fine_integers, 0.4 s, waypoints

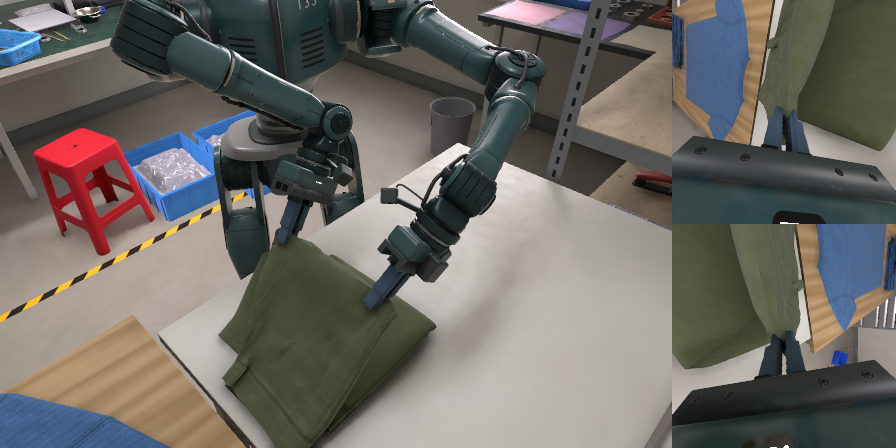R 406 -39 964, 44 -47 -76, 42 -64 64, 7. L 579 72 962, 14 -65 -75, -41 65 -64, 7. Base. Camera 1069 -60 1525, -76 12 -63, 19 98 -4
40565,-3927,96369,23628,7519,3832,706,57878,7218,96190,6954,-28363,11104,664,0,0,0

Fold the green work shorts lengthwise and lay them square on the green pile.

39951,-2886,95543,23640,7509,3840,689,57289,8221,95400,6932,-28371,11099,626,2,14,5
